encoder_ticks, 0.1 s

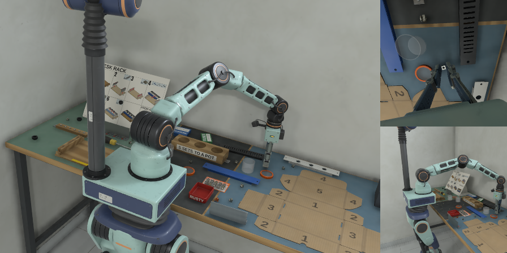R joints 7 70 -39 61 42 61 31, 608 -282 32, 0 0 -100, 98 22 -1, 17. Torso joints 425. Base. Camera -979 -529 962, 83 33 -45, 41 -91 9
2131,2847,1604,2744,2527,2747,2405,17,425,0,0,2048

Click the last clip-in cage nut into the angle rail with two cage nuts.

2135,2860,1610,2743,2529,2734,2401,17,425,0,0,2048
